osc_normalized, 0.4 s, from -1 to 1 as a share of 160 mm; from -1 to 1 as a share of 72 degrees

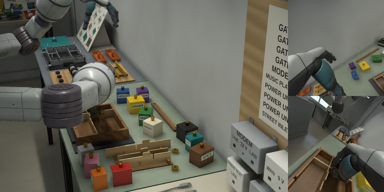R 681 62 920, 1 11 -99, -1 99 11, 9, tips 21 43 153, 34 73 154, 9 73 155. L 784 274 1232, 0 0 -100, -100 0 0, 119, tips 22 14 152, 34 -129 154, 9 -130 154. Base. Camera 363 -1605 1708, 29 87 -40, 95 -32 -2

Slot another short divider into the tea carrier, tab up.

[0.019, -0.073, 0.167, 0.000, 0.000, 0.000, 0.85, 0.000, 0.000, 0.000, 0.000, 0.000, 0.000, 0.000, 0.000, 0.000, 0.000, 0.000, 0.000, 0.000, 0.000, 0.000, -1.00, 0.000, 0.000, 0.000, 0.000, 0.000, 0.000, 0.000, 0.000, 0.000, 0.000, 0.000, 0.000]
